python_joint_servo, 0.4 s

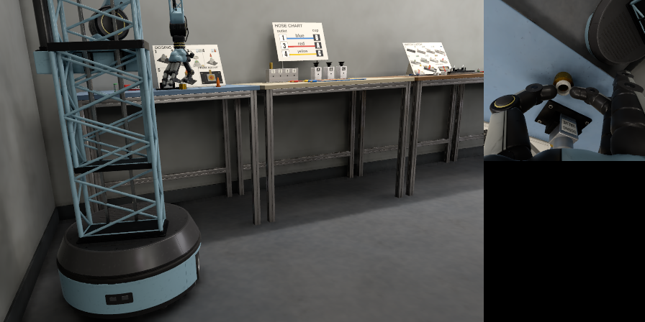R joints 62 31 37 129 -36 31 -131, 483 -251 898, 0 1 -100, -68 73 0, 21, tips 0 -25 158, 30 102 174, 0 19 160, -30 96 176. Torso joints 501. Base. Camera -1515 -365 922, 97 -10 -24, -11 -99 -4
arm.servo_j([1.085, 0.537, 0.638, 2.247, -0.622, 0.537, -2.286])
arm.gripper.move(0.021)
arm.move_thumb(0.000, -0.025, 0.158)
arm.move_index(0.030, 0.102, 0.174)
arm.move_middle(0.000, 0.019, 0.160)
arm.move_ring(-0.030, 0.096, 0.176)
torso.move(0.501)
base.move(0.000, 0.000, 0.000)

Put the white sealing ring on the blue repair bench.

arm.servo_j([1.079, 0.542, 0.631, 2.248, -0.630, 0.531, -2.280])
arm.gripper.move(0.017)
arm.move_thumb(0.000, -0.025, 0.159)
arm.move_index(0.030, 0.103, 0.174)
arm.move_ring(-0.030, 0.095, 0.176)
base.move(0.000, 0.000, 0.001)
